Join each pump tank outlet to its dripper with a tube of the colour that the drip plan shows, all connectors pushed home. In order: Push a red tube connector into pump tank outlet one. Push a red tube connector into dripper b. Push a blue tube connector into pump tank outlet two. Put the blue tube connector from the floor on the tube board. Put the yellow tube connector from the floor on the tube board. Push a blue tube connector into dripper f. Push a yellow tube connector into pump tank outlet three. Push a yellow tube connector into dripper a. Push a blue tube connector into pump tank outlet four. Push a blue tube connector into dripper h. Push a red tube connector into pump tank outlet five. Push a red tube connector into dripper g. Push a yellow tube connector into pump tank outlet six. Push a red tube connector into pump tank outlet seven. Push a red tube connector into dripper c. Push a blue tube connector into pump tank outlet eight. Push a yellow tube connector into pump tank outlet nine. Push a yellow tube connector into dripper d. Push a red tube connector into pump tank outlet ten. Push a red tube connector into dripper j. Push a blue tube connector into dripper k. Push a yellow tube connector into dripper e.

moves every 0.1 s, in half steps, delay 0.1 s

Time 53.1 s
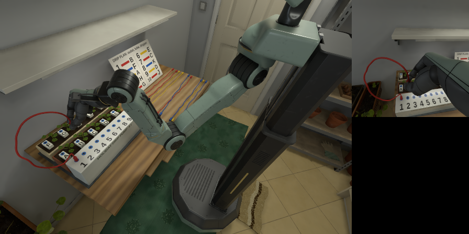C546 R423613345453583470439494579001t522541649i522568651m508554576r487552568e507646361

R464566544499502494500
R468562544499502494500
R474560540499500494500
R476558540
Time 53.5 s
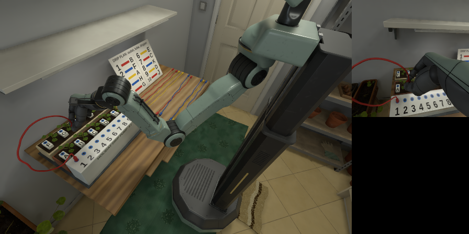C546 R416627355458586470439498579001t521541649i522568651m508554576r487552568e509651371

R476558540500502498500
R478558541500502498500
R482554539
R486552538500500498500
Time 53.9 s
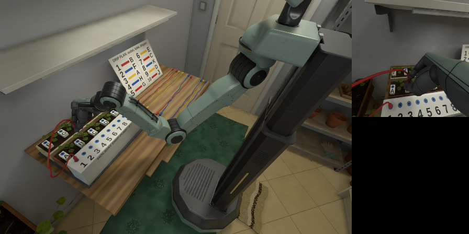C546 R411641364459586470440499580001t521541649i522568651m508554576r486552568e512657378

R488550539
R490552539
R490552539
R489548535
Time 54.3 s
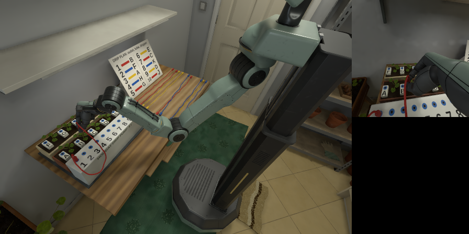C546 R408652372460587470439500580001t521541649i522568651m508554576r487552568e516662384

R494528522
R499508506
hold
hold
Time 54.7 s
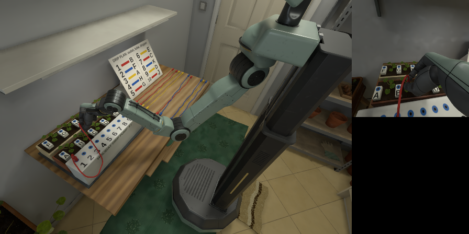C546 R407657376460586470439500580001t521541649i522568651m508554576r486552568e517663386

hold
hold
hold
R472506483496500501500
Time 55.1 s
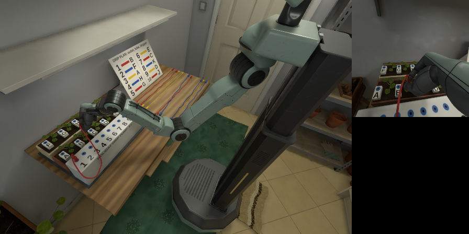C546 R407657376460587470440500580001t521541649i522568651m508554576r486552568e517663386

R448516468494500501500
R455530473496500501500
R476540485
R492530493
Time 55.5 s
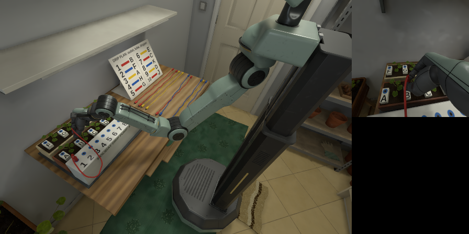C546 R398664371460586467440502580001t521541649i522568651m508554576r486552568e515661384

R500514498
R500506500
Rt501514496
hold
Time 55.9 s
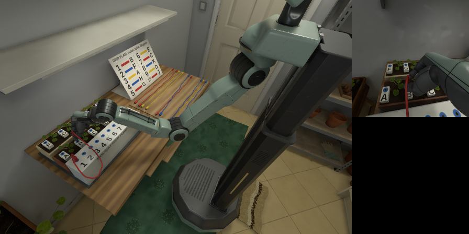C546 R398666371460585467440502580001t521541649i522568651m508554576r486552568e515661384

hold
hold
hold
R500508500
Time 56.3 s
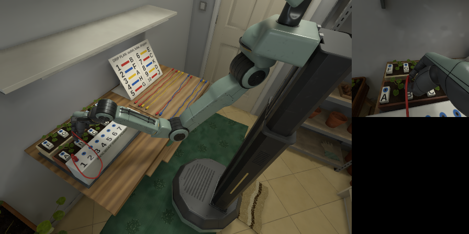C546 R398666371459585467440502580001t520541649i522568651m508554576r486552568e515661384

R500514500
R502510500
hold
hold
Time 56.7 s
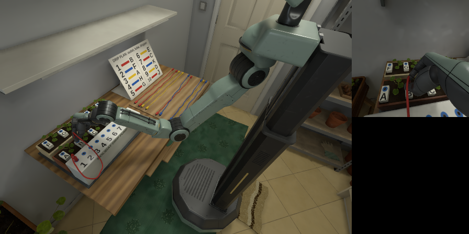C546 R398668371459585467440502580001t520541649i522568651m508554576r486552568e516662384

hold
R500504498t502519493i503482493
Rt502520493i503481493
R502506500
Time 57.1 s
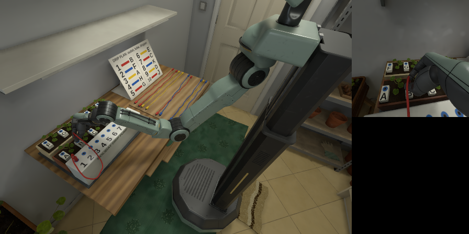C546 R398668370459585467440502580000t520541648i522568650m508554576r487552568e516662384

hold
R500508500500500498500
hold
R500508500
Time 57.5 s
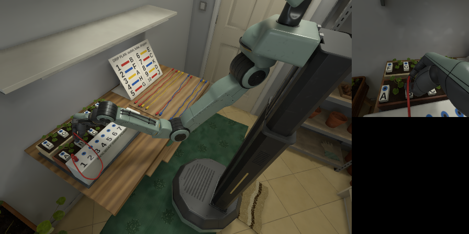C546 R398668371459585467440502580000t519541648i522568651m508554576r486552568e516662384

hold
hold
R500510498t505530487i506470486r500499501
R500512498502500498500t507543478i509458476
R502518498501500496500i509457475
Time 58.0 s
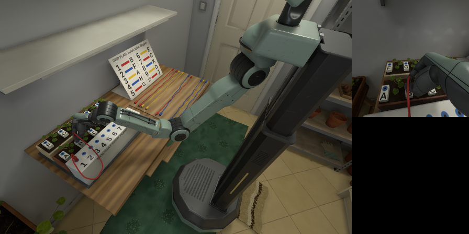C546 R398668371459585467440502580000t520542648i522568651m508554576r487551568e516662384

R502526498501500496500r500500499
R502536498501500494500
R503548497
R502548498501500494500t505541479i509456474
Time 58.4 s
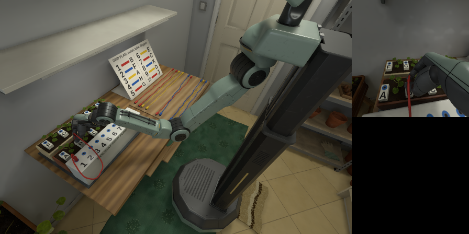C546 R398671370461586468440502580000t520543648i522568651m508554576r487551567e517662384

R502536500
R500520500501500496500
R500506500500500498500
R500502500500500500500
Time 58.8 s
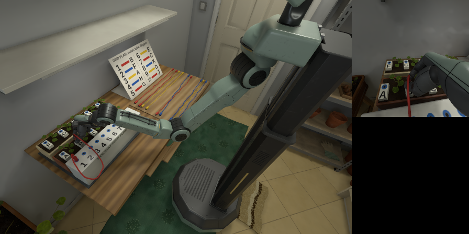C546 R398671370460586468440502580000t520543648i522568651m508554576r487551567e517662384

hold
hold
R500498502t505537482i508461478r500501500
R498492502t505533485i507464481
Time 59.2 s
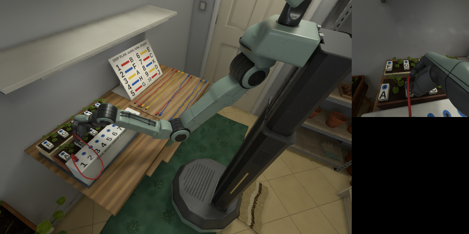C546 R398671370460586468440502580000t519543648i522568651m508554576r487551567e517662384

Rt504531487i506467484
Rt505529488i506469485
Rt504528489i505471486
Rt504527489i505472487
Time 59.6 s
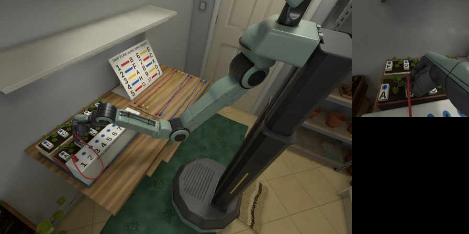C546 R398670370460586468440502580000t519542648i522568650m508554576r487552567e516662384

Rt503520493i503479491
R500496500t501507498i501493498
Rt501500500i500501500
R500498500t501500500
Rt501500500
Rt501500500i500501500
Rt501498499i500503499
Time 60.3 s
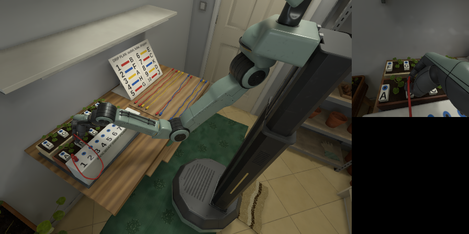C546 R398670370460586468440502580003t518539649i521570651m508554576r487552567e516662384

Rt501494499i499508499m500498503r500498504
Rt501494500m500500505r500499506
Rt500497500i499504500m500497507r500499506
R505498503t500501501m500500508r500499506
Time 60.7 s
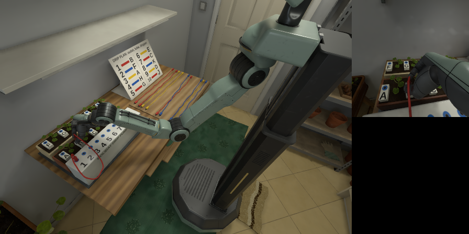C546 R398670370460586468440502580012t519534648i521577650m508553580r487551572e516662384

R524480515r500498505
R542458532m499502504r500498505
R552440542m499500503
R558434549500498500500m500500503
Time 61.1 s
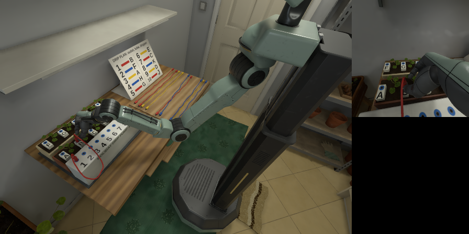C546 R404663375460586468440502580010t519535649i521577650m508552587r487548579e519664387

R562450562500496500500
R569474573500496498500
R574490580502494498500
R574494580502494498500
